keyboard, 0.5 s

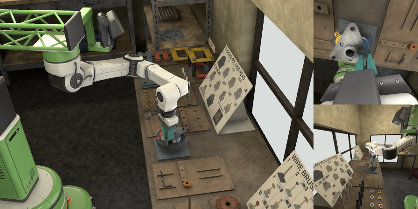R 0 1042 1218, 0 100 1, 47 1 -88, 13. Base. Camera 1962, -3 58 81, 100 5 0

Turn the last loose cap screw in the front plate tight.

> a12 s18 q1
